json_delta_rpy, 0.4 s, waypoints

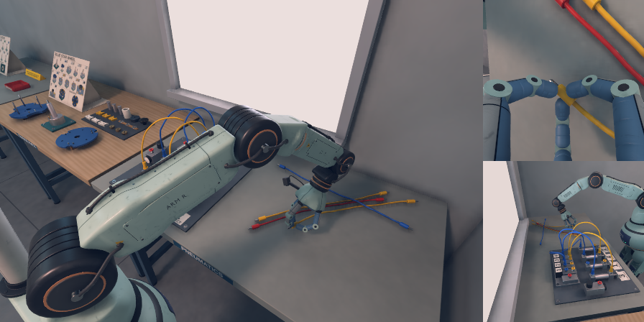R 468 -205 41, -48 20 -85, 78 -33 -53, 13, tips 0 -16 132, 12 5 132, -12 6 132. Base. Camera -50 -369 693, 65 46 -60, 57 -82 -1

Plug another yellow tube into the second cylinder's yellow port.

{"arm": {"position": {"x": 10.9, "y": -16.6, "z": 47.1}, "rotation": {"roll": 1.8, "pitch": -12.3, "yaw": -7.2}, "grip": 0.00, "thumb": {"thumb_x": 0.0, "thumb_y": 7.0, "thumb_z": -4.0}, "index": {"index_x": -10.0, "index_y": -5.0, "index_z": -6.9}, "middle": {"middle_x": 10.0, "middle_y": -5.0, "middle_z": -6.0}}, "base": {"forward": 0.1, "left": 0.0, "turn_left": 0.0}}
